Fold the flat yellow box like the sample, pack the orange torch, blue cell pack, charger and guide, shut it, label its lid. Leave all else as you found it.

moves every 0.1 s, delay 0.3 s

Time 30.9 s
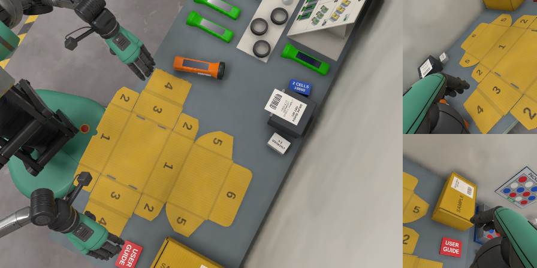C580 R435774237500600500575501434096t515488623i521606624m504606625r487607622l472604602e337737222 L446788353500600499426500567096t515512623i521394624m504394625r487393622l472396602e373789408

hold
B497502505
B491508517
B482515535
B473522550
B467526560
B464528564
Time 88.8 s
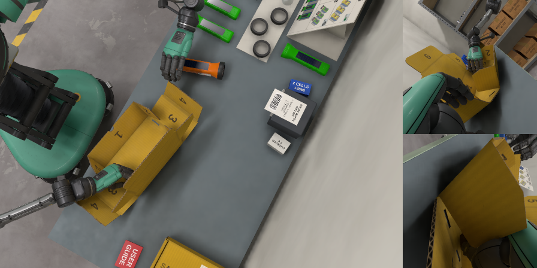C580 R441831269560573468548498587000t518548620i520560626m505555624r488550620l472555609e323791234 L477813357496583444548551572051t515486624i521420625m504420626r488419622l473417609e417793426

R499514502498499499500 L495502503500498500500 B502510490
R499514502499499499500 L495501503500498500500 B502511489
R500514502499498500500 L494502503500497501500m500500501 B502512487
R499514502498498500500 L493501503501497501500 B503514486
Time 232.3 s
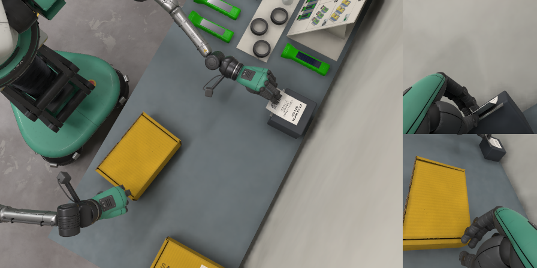C580 R435799259484599505592513538010t515534624i523560625m506560625r490540566l478539559e343775256 L556809334572557460450582527000t515460624i523448625m506448624r490457556l478458551e453786421

L467458504
L460473491500501500500
L452488478500502500500
L448496472500503500500
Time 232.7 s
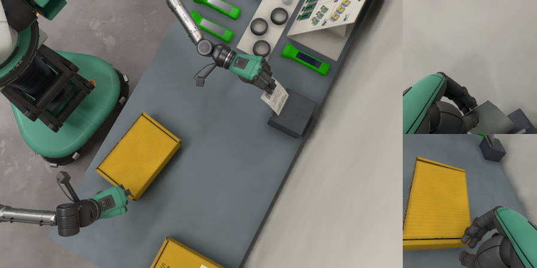C580 R435799259484599505592513538010t515534624i523560625m506560625r490540566l478539559e343775256 L547791338572557460450582527000t515460623i523448625m506448624r490457556l478458551e451776434

L447498469500503500500e501498498
L446499469500503500500e503497493
L446498469e504498490
L446499470500502500500e505501486
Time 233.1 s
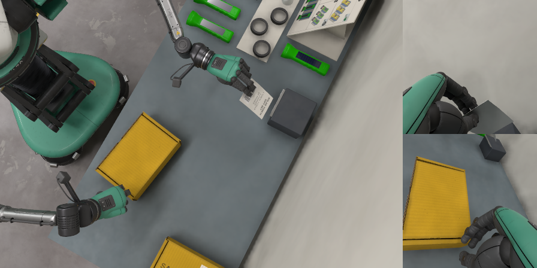C580 R435799259484599505592513538010t515534624i523560625m506560625r490540566l478539559e343775256 L525787329570557458451582529000t515460623i523448625m506448624r490457556l478458551e451775436

L447499469500503500500t500492498e506501482
L447500469500503500500e507501478
L447498469500503500500e507501474
L446498470500503501500e506501470
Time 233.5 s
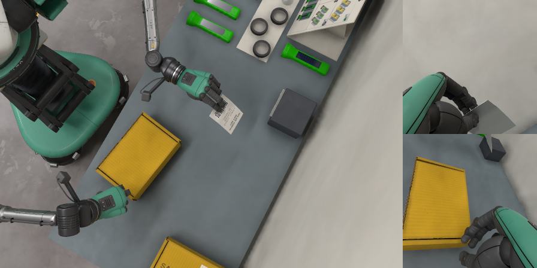C580 R435799259484599505592513538010t515534624i523560625m506560625r490540566l478539559e343775256 L504786317569557456452582530000t515460623i523448625m506448624r490457556l478458551e453775431

L446498470500503500500e505501466
L446498470e504502461
L446499469500502500500e503503458
L447499469500503501500e500502456
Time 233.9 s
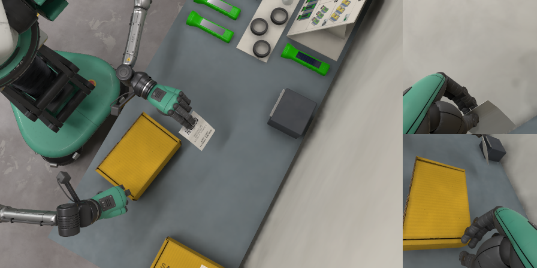C580 R435799259485599505592513538010t515534624i523560625m506560625r490540566l478539559e343775256 L482786305567557453453582532000t515460624i523448625m506448625r490457556l478458551e455775419

L447499470501503500500e498502454
L446498470500503500500e494502452
L449503472500502500500e491504452
L456510475500502500500e489506459
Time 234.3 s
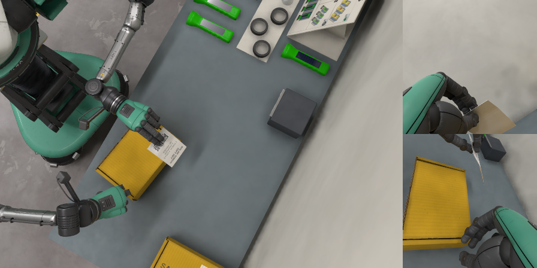C580 R435799259484599505592513538010t515534624i523560625m506560625r490540566l478539559e343775256 L463786294566557451454582534000t515460624i523448625m506448625r490457556l478458551e455776402

L469514483
L485507492
hold
Lt499492497m500503499
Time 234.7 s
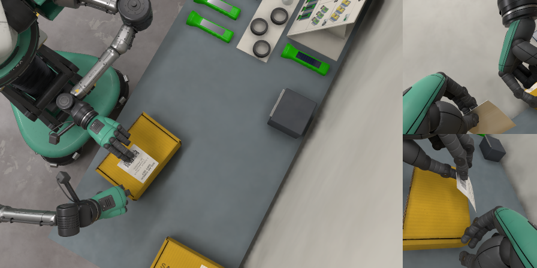C580 R435799259484599505592513538010t515534624i523560625m506560625r490540566l478539559e343775256 L444788283565557450455582536000t515460624i523448625m506448625r490457556l478458551e451778385

hold
L500501500
L502508498500502500500m500505498
L503515498500503500500
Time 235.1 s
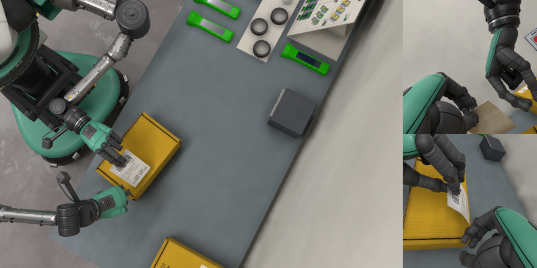C580 R435799259484599505592513538010t515534624i523560625m506560625r490540566l478539559e343775256 L442789282565557450455582536000t515459624i523448625m506448625r490457556l478458551e450778384

R501500500 L497519503
L489520509e500508501
L485522512e499509499
R502500503 L486523511e498511499
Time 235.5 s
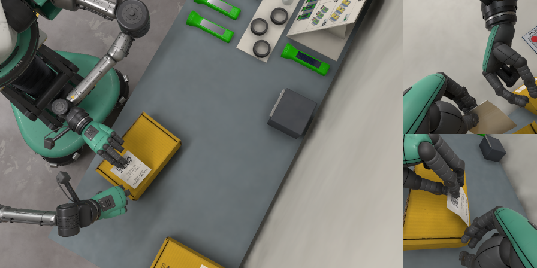C580 R435799259484599505592513538010t515534624i523560625m506560625r490540566l478539559e343775256 L442794282563557448456582537000t514460624i523448625m507448625r490457556l478458551e451781386

R512503515 L488525509e497513499
R524509529 L490525507e497512498
R529514537 L495519504
R527517534 L498509502
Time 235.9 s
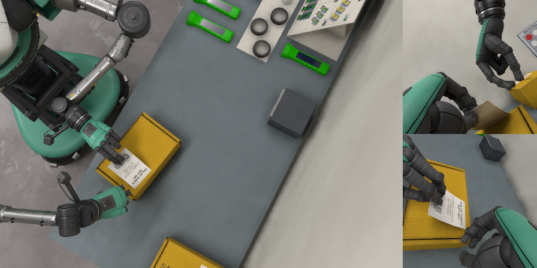C580 R436799259485599505592513538010t515534624i523560625m506560625r490540566l478539559e345775256 L437802286563557448456582537000t514460624i523448625m507448625r490457556l478458551e450785386

R517520524 L500502500
R507523514
R501519506
R500512501
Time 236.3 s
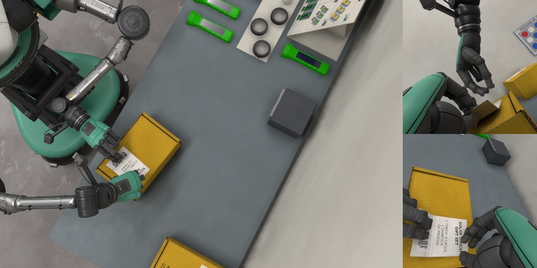C580 R447805272484599505592513538010t515534624i523560625m506560625r490540566l478539559e353777261 L435808288563557448456582537000t514460624i523448625m507448625r490457556l478458551e450788385

R500508500
R499510499e498501499 Lt500494498i500503499m499504498
R499510499m500503502 L500499500501500501500t500498499i500501499m500501499
Ri501502501 L501498499502500502500t500501500i500499500m500499500
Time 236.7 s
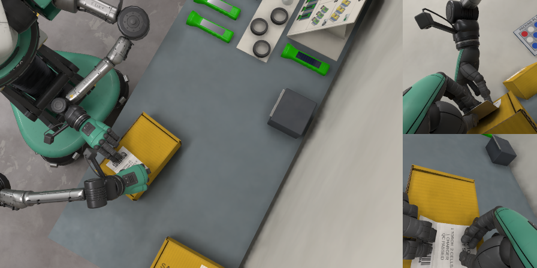C580 R448811275485599505592512538009t515534624i523559625m506558624r490540566l478539559e353780261 L435808287563557448456582537000t514460624i523448625m507448625r490457556l478458551e450787385

Rm500505503 L502498499502500503500t500501500i500498500
Ri501503501 L502498498502500504500i500499500
Ri501504501m501507503 L501497499504500505500t500501500i500499500m500499500
Rm501507504 L501497499505500506500t500505500i500496500m500496500
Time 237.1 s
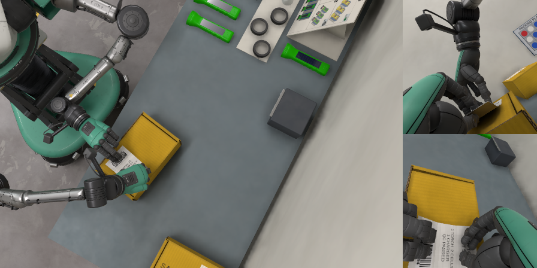C580 R448811275486599505592511538008t515534624i523557625m506556623r490540566l478539559e353780261 L435808288562559449455581538000t515461624i523447625m507447625r490457556l478458551e450787386

Ri501505501m501508504 L500497499506500506500t500513500i500489500m500488500r500502504l501502503
Ri501505502m500509505 L500498499506500507500t500507500i500496500m500496500r500501504l500501503
L498498501506500507500t500510500i500494501m500493500r500501503l501503504
Ri501506502m500510505 L496498502505500507500t500514500i500491501m500491500r500501505l501502503
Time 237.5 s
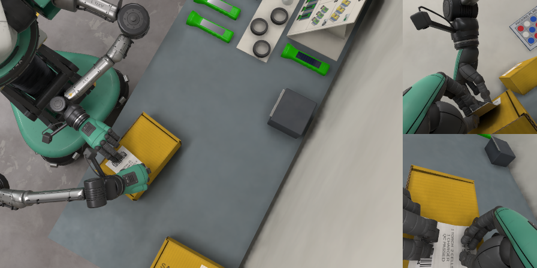C580 R448811275486599505592511538008t515534624i523558624m506556623r490540566l478539559e352780261 L436807287557567453449574543008t515466624i523443625m507442625r490457557l478458552e450786386

Rm500511505 L495498503505500507500t500516500l501502503e501495500
L495498503505500507500t500509500r500501505
Ri502506502m501511505 L497500502506500507500t500498500r500500502l500500502
Rm501511505 L497501503506500507500t500494500r500500502
